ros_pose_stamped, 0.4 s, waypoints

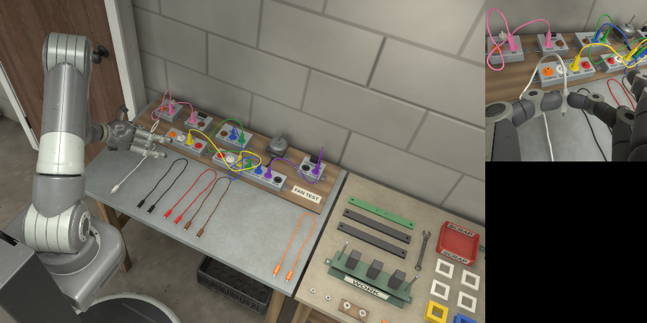R 601 166 140, 75 -39 -54, -37 -92 15, 5, tips 0 -17 157, 30 94 177, 0 11 160, -30 94 176. Base. Camera -219 -559 1289, 59 25 -77, 46 -89 6
pose: {position: {x: 0.6008, y: 0.1662, z: 0.1403}, orientation: {x: 0.866, y: -0.131, z: 0.456, w: 0.158}}
gripper: {position: 0.0051}
thumb: {thumb_x: 0.0000, thumb_y: -0.0172, thumb_z: 0.1572}
index: {index_x: 0.0303, index_y: 0.0943, index_z: 0.1766}
middle: {middle_x: 0.0000, middle_y: 0.0112, middle_z: 0.1599}
ring: {ring_x: -0.0303, ring_y: 0.0939, ring_z: 0.1761}
base: {forward: 0.0000, left: 0.0000, turn_left: 0.000}

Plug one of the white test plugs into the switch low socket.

pose: {position: {x: 0.6987, y: 0.1227, z: 0.1212}, orientation: {x: 0.744, y: -0.218, z: 0.603, w: 0.187}}
gripper: {position: 0.0000}
thumb: {thumb_x: 0.0000, thumb_y: -0.0092, thumb_z: 0.1529}
index: {index_x: 0.0303, index_y: 0.0941, index_z: 0.1767}
middle: {middle_x: 0.0000, middle_y: -0.0018, middle_z: 0.1519}
ring: {ring_x: -0.0303, ring_y: 0.0939, ring_z: 0.1760}
base: {forward: -0.0001, left: 0.0000, turn_left: 0.001}
